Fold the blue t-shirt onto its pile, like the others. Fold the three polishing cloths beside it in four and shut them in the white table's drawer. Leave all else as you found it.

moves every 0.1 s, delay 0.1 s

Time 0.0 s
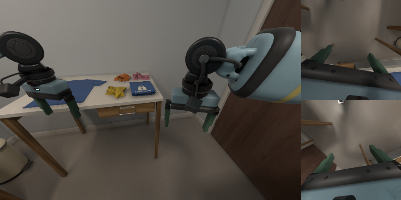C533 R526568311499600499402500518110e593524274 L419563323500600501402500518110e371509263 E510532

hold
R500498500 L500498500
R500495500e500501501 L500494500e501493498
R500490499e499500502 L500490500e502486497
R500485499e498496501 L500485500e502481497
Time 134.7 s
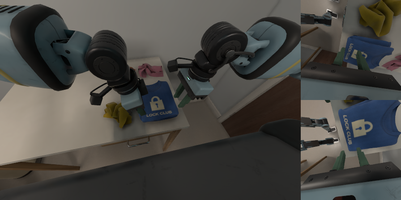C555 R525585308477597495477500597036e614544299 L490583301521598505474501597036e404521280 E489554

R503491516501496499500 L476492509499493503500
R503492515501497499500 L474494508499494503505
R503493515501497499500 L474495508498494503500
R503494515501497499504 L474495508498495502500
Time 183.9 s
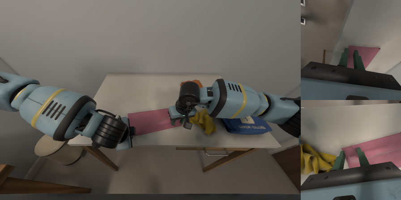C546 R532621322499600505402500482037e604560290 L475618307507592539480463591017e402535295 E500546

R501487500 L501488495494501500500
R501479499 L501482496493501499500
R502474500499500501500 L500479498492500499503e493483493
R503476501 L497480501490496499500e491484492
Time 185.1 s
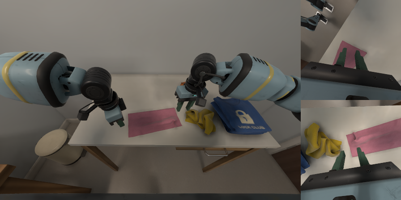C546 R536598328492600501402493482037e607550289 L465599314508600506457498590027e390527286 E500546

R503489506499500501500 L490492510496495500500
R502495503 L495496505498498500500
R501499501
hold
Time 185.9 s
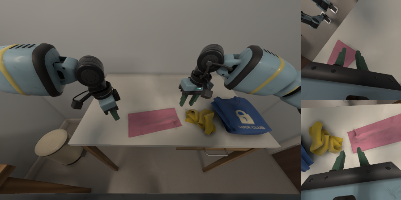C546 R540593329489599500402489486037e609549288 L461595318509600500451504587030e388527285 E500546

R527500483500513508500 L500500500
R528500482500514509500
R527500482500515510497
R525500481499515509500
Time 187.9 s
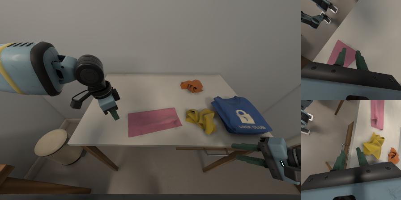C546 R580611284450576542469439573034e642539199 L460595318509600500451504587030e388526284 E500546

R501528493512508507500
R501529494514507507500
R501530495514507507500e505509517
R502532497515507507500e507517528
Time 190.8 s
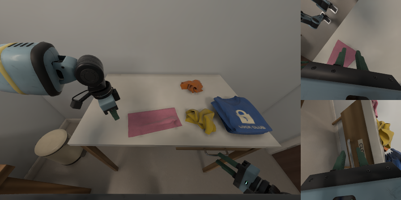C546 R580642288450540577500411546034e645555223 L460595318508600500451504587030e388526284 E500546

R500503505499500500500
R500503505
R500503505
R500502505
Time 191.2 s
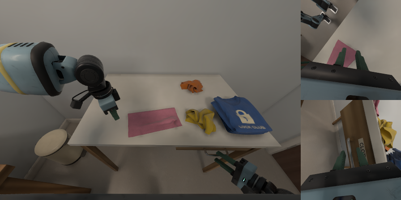C546 R580644290450541576500412547034e644557224 L460595318508600500451504587030e388526284 E500546

R500502505
R500503504
R500503504
R500503505
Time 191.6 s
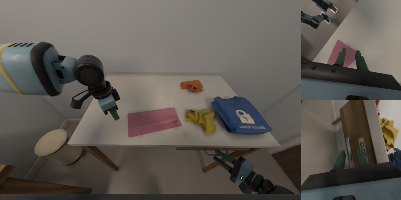C546 R580645292450541576500412547034e644558226 L460595318508600500451504587030e388526284 E500546

R500503505
R500503504
R500502503
hold
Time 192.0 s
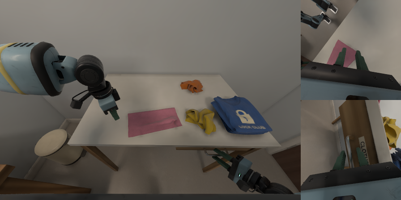C546 R580646294450541576500412547034e644559228 L460595318508600500451504587030e388526284 E500546

hold
hold
R500500500500501501466
hold
R500500499500500500500
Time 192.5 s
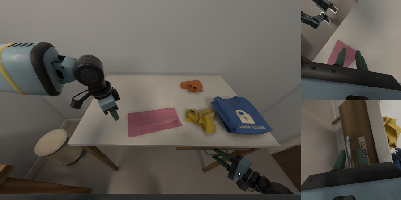C546 R580646294450541577501412547026e644559228 L460595318508600500451504587030e388526284 E500546

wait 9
R500497500
hold
hold
R500497499
R500497495
R500497490
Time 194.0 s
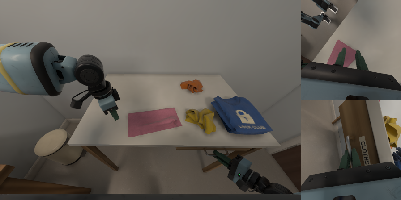C546 R580646294450541576500412548010e643559228 L460595318508600500451504587030e388526284 E500546

R500497483
R500497479
R500498479
R500498480
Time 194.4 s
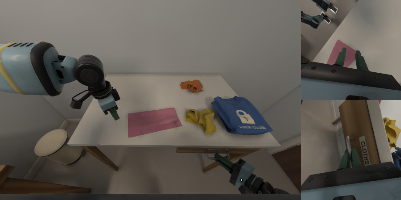C546 R580646289450541577500412547010e644559226 L460595318508600500451504587030e388526284 E500546

R500498479
R500498479
R500498479
R500498479
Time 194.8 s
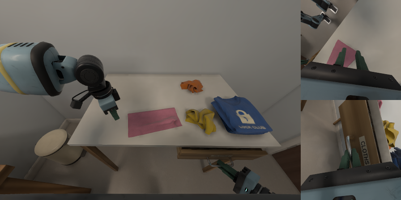C546 R580646281450541577501412547010e644558224 L460595318508600500451504587030e388526284 E500546

R500498478
R500499479
R500499479
R501499478
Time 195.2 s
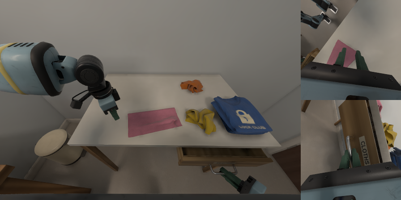C546 R580646274451540577501412547010e644557222 L460595318508600500451504587030e388526284 E500546

R501499478
R501499479
R501499478
R501499478
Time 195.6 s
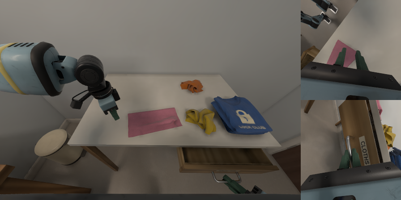C546 R580646267451540577501412547010e644556220 L460595318508600500451504587030e388526284 E500546

R501499478
R501500479
R501500478
R501500478
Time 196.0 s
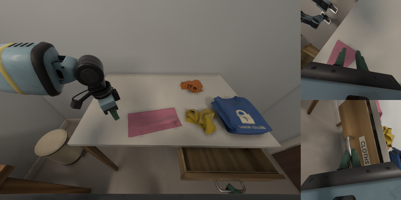C546 R580646259451540577501412547010e644556219 L460595318508600500451504587030e388526284 E500546

R501500478
R501500478
R501500478
R502500478
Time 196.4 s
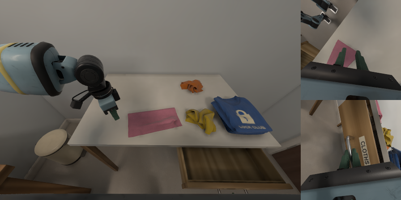C546 R580646252451540577501411546010e644557219 L460595318508600500451504587030e388526284 E500546

R502500478
R502500479
R502501483
R502501487
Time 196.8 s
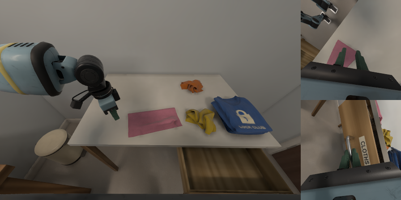C546 R580646245451540577501411546010e644558219 L460595318509600500451504587030e388526284 E500546

hold
hold
hold
R502501494
R502501491
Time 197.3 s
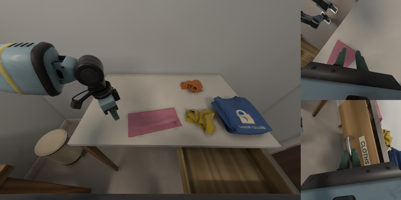C546 R580646243451540577501411546010e644559219 L460595318509600500451504587030e388526284 E500546

R502500489
R502500489
R502500489
R501500489
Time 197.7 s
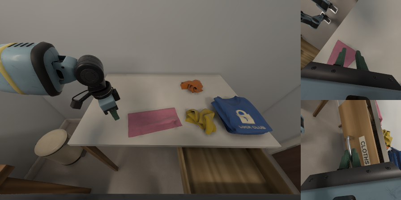C546 R580646241451540577501411546010e644559219 L460595318508600500451504587030e388526284 E500546

R501500489
R501500489
R501500489
R501500489
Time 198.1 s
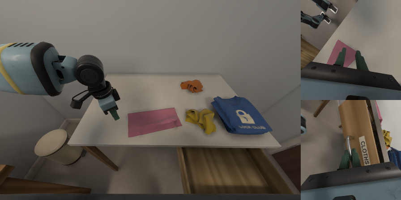C546 R580646238451540577501411546010e644560219 L460595318508600500451504587030e388526284 E500546

R501500489
R501500489
R501500489
R501500489
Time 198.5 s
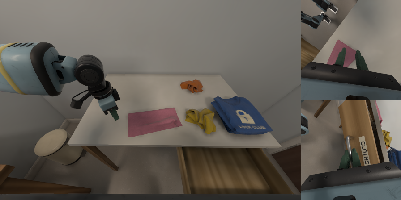C546 R580646236451540577501411546010e644561219 L460595318508600500451504587030e388526284 E500546

R501500489
R501500489e500499494
R501500489
R501500488
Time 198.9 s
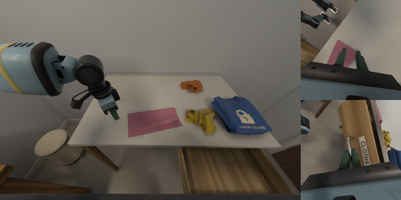C546 R580646233451540577501411546010e644562218 L460595318508600500451504587030e388526284 E500546

R501500491499499500500
hold
R501500494
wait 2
R500500500500500500500
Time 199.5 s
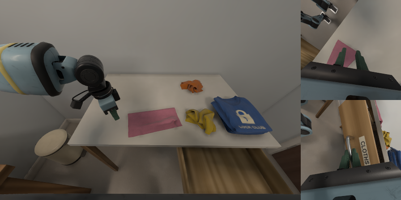C546 R580646232451540577501411546010e644562218 L460595318508600500451504587030e388526284 E500546

hold
hold
hold
R500500500
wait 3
R500500501500500500524
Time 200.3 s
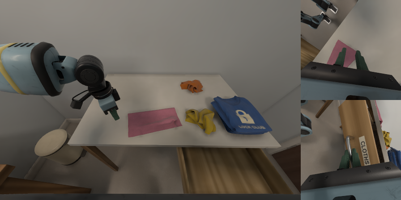C546 R580646232451540577501411546010e644562218 L460595318508600500451504587030e388526284 E500546

hold
R500500500
hold
hold
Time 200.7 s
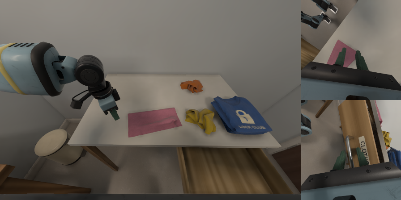C546 R580646232451540577501411546034e644562218 L460595318508600500451504587030e388526284 E500546

hold
hold
hold
R499502499499499500500
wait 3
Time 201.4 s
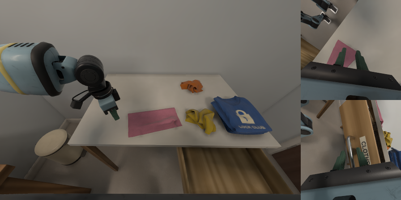C546 R579647232450541577501412547034e644562218 L460595318508600500451504587030e388526284 E500546

R503498489
R507495478
R515485478499501500500
R523475485498501499500
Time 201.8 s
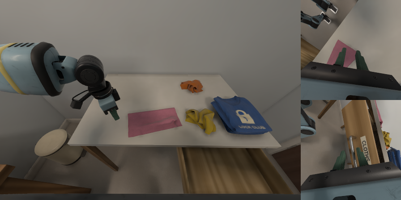C546 R582645226450541576501412547034e644562217 L460595318508600500451504587030e388526284 E500546

R524468492497500499500
R521464498496500500500e500447495
R520462501496500500500e496446499
R519462501496499500500
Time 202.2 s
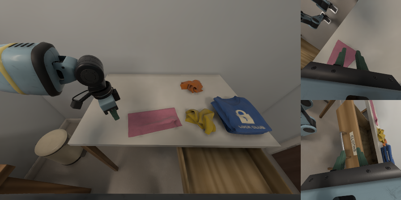C546 R592630223451545574500415552034e645543214 L460595318508600500451504587030e388526284 E500546

R518461503497500500500
R518461503496500500500
R516463509495500501500
R515466517495500501500
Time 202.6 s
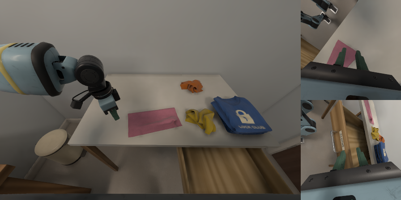C546 R600613224451550571500418558034e640518216 L460595318508600500451504587030e388526284 E500546

R513471526495500500500
R510475532495500500500
R508479536496500500500
R507481538496500500500
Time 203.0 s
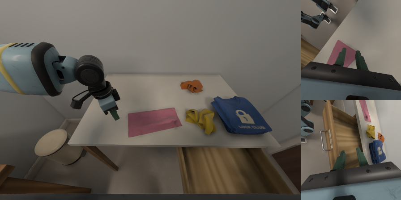C546 R605601237450556566500424565034e629498223 L460595318508600500451504587030e388526284 E500546

R506483540496501500500
R505485540496501500503
R503487537497500500500
R501489534497500500500e483487505
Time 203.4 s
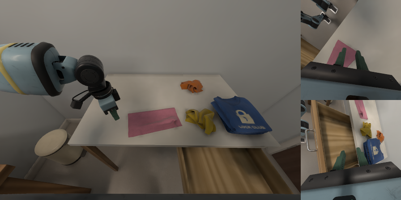C546 R607594254450560562500428570037e618487231 L460595318508600500451504587030e388526284 E500546

R498491533e490488474
R494491535498501500500e497492457
R491491536e499496468
R487492538498501500500e499499487
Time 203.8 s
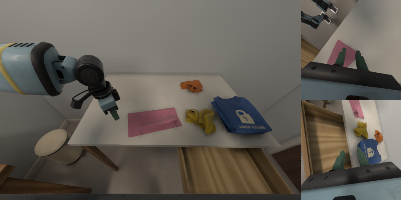C546 R606590270450563560500431572037e613482224 L460595318508600500451504587030e388526285 E500546

R483493539498500500500e502502492
R480493538498500500500e508507489
R479494537499500500503e514512490
R478495537499500500500e516513498
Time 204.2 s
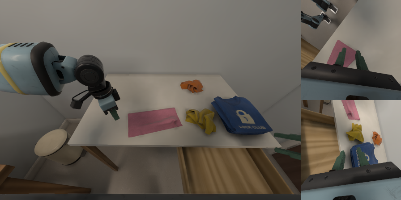C546 R598587287450565557500433575037e614483218 L460595318508600500451504587030e388526284 E500546

R477496537
R476497536499501500500
R477498533498501500500
R482499525
